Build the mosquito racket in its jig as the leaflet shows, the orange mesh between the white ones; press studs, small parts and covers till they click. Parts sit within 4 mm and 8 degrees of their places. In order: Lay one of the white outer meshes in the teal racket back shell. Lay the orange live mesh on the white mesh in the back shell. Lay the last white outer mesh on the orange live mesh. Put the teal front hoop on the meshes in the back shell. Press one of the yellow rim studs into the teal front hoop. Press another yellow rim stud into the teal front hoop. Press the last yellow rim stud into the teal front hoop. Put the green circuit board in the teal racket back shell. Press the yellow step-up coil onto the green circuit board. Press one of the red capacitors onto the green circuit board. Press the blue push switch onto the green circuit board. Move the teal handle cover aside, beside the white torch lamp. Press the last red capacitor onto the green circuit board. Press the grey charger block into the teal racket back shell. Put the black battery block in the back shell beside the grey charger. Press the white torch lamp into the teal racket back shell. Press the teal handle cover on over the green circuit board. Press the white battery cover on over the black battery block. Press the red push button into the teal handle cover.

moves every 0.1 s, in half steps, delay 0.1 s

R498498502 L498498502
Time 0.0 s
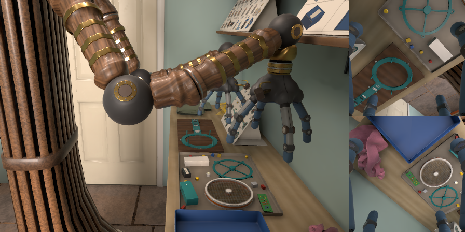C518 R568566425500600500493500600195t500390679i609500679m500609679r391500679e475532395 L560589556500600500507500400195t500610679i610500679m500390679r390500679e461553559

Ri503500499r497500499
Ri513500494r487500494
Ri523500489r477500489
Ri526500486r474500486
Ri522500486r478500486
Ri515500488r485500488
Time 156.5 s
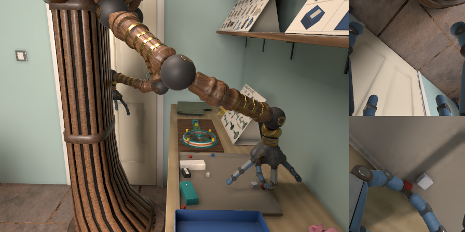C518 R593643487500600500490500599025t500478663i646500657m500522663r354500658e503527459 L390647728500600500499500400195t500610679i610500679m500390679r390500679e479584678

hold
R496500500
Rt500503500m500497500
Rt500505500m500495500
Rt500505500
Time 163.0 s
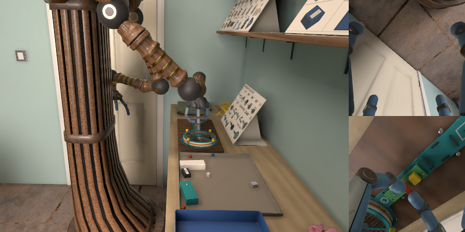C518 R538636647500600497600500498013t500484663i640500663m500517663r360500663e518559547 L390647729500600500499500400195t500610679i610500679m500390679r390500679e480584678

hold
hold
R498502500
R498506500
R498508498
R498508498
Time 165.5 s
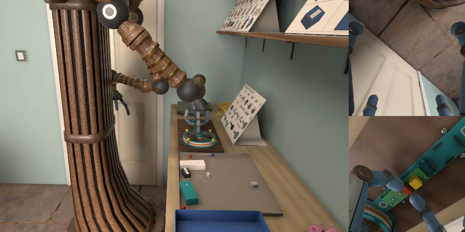C518 R538639647500600497600500498023t500478663i641500661m500521663r359500661e517561547 L390647729500600500499500400195t500610679i610500679m500390679r390500679e480584678

R504448464500488500500i503500498r497500498e518484464
R507456436502478500500t500505500i503500498m500495500e513488439
R510474415502472502500e505492418
R511490401500470502500t500505500m500495500e500494409
R514498397500468502500t500505500m500495500e496492407
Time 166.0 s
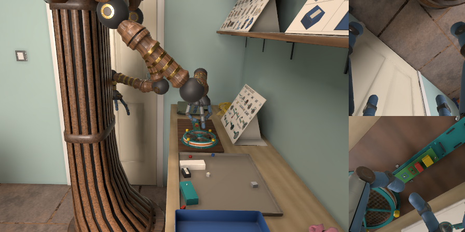C518 R540629635501600499599499513016t500482663i646500657m500518663r354500657e520558533 L390647729500600500499500400195t500610679i610500679m500390679r390500679e480584678

R514500397500466502500t500501499m500499499e493488407
R514500397500468502500t500503498i498500502m500495497r502500501e493482407
R512500397500468502500t500501500i499500500m500499500r500500499e490476408
R512500397500468502500t500503499i499500501m500496498r502500501e488472410
R514498397500468502500t500504497i496500504m500494496r505500505e488468412
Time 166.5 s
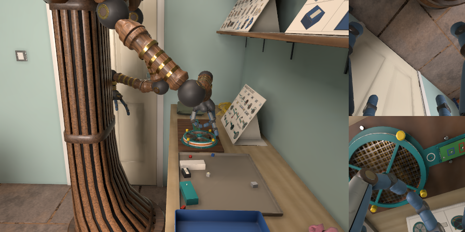C518 R544628607501600501591499543007t500487662i645500658m500513661r356500659e517554506 L390647729500600500499500400195t500610679i610500679m500390679r390500679e479584678

R514498397500468502500t500501501i503500497m500499501r498500499e486466414
R512498397500468504500t500500501i502500498m500500501r499500499e481462417
R512500399500468504500t500502499i499500501m500498499r501500501e479460421
R514500399500468502500t500499501i502500498m500502502r498500498e478458425
R514502399502468502500e478456429
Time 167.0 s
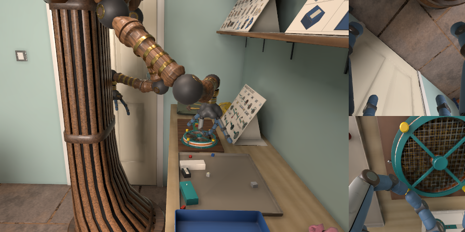C518 R548628580499600501573500568002t500489662i644500659m500510661r358500661e512545482 L390647728500600500499500400195t500610679i610500679m500390679r390500679e479584678

R512512409502470504500
R509530423500472502500i504500496
R506542448500478502500
R502538478
R498526496498498500500i503500497
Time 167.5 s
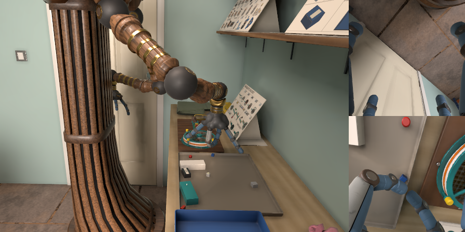C518 R551634558497600502551500586005t500488663i643500661m500512663r356500660e505537468 L390647728500600500499500400195t500610679i610500679m500390679r390500679e479584678

R498512500
R498502500
Ri503500497
hold
Ri503500497
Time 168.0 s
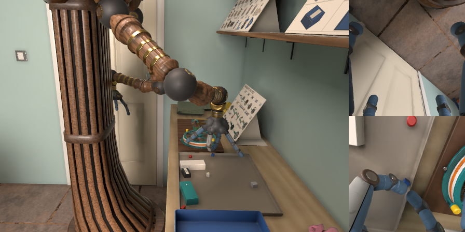C518 R551638557497600501551500586005t500488663i641500662m500512663r356500660e505538468 L390647728500600500499500400195t500610679i610500679m500390679r390500679e479584678

Ri503500497
R500498502i503500497
Ri503500497
Ri506500494
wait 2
R496512500t500505500m500495500r498500498
R496524500
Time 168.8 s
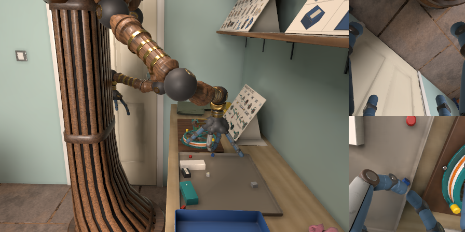C518 R552638557497600501551500586005t500488663i640500663m500512663r356500660e505538469 L390647728500600500499500400195t500610679i610500679m500390679r390500679e479584678

R496524500t500505500m500495500
R498516500t500501499i505500495m500498499r498500498
R500512498t500501499i504500496m500498498r499500499
R500508498i504500497m500497498r499500499
R500506498m500498499r499500499
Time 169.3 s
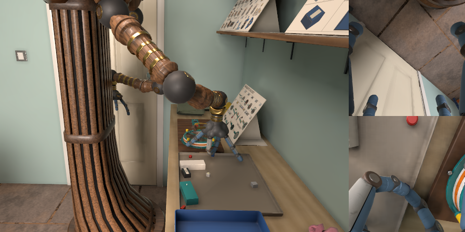C518 R551643557497600501551501586000t500492662i639500663m500508662r358500661e505541470 L390647728500600500499500400195t500610679i610500679m500390679r390500679e479584678

R505504494t500501500i504500497
R513504491
R517504488r498500498e506492499
R520504486e508490499
R520504486
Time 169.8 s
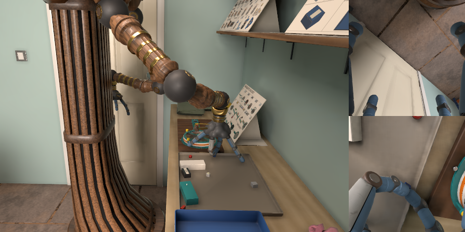C518 R554644556497600501551500586000t500492662i643500660m501508662r360500663e505540470 L390647728500600500499500400195t500610679i610500679m500390679r390500679e480584678

R520504486
R518504486
R518504486
R517502488
R511498491
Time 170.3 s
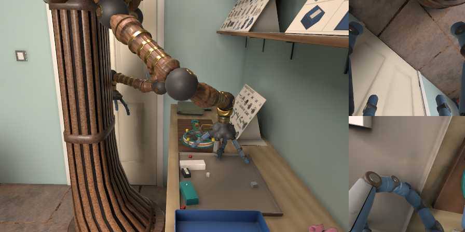C518 R560644552497600501550501586000t500492662i643500660m501508662r361500664e507539470 L390647728500600500499500400195t500610679i610500679m500390679r390500679e480584678

R505492494r495500496
R500478498t500498500m500501500
R498466500502502498500t500493500i502500498m500507500r495500496
R496466500500516500500t500490500i503500497m500510500r495500496
R496474500500534500500t500491500m500510500
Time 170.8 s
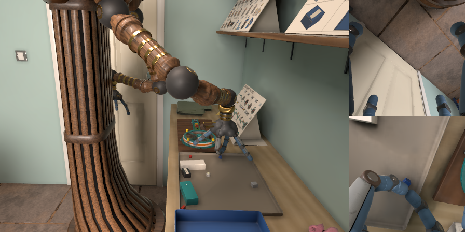C518 R561639552497600502553500585004t500488663i644500660m500511663r357500660e507537468 L390647728500600500499500400195t500610679i610500679m500390679r390500679e479584678

R498484500500546500500m500506500e486516500
R498492500498552500500e484520502
R498494502498556498500r498500498e481528506
R498494502498556498500
R498494500498556500500
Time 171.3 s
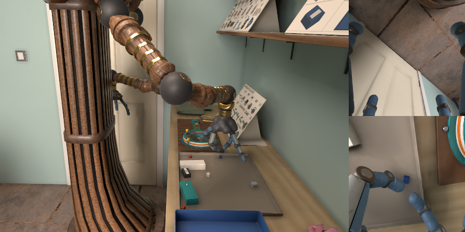C518 R561635552499600502586500552019t500481663i646500657m500519663r356500659e502541468 L390647728500600500499500400195t500610679i610500679m500390679r390500679e479584678

R498494500498556500500
R498496500498554498500r497500497
R498496500498554498500e481528512
R498500500498556500500
R498504502498556500500
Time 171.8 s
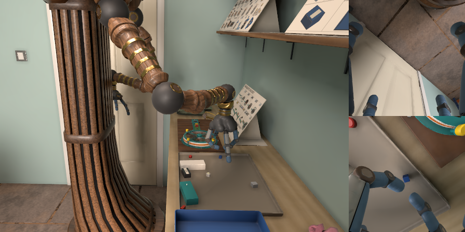C518 R561634552500600501600500500019t500481663i646500657m500519663r356500660e495550471 L390647728500600500499500400195t500610679i610500679m500390679r390500679e479584678

R498506502498554500500
R498506500498550500500e482528518
R498516500498534500500
R498524500500514500500
R498518500
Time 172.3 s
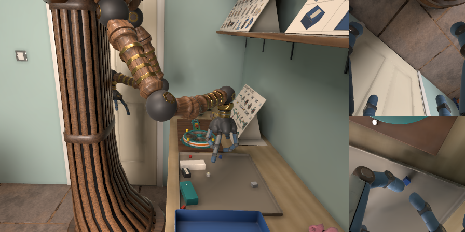C518 R561637552499600500591501459019t500481663i646500657m500519663r356500660e490559476 L390647728500600500499500400195t500610679i610500679m500390679r390500679e480584678

R498504500500500498500
hold
hold
R496512498500496500500
R496526498500494500500
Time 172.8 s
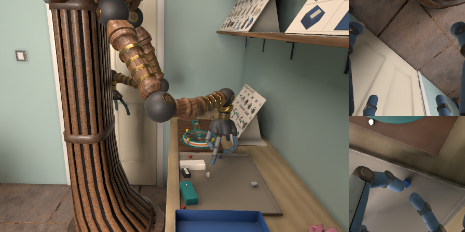C518 R561639552500600500591500459019t500481663i646500657m500519663r356500660e489560476 L390647728500600500499500400195t500610679i610500679m500390679r390500679e480584678

R496526498
R498518498500498500500
hold
R498502500
Rt500503500m500498500r498500498
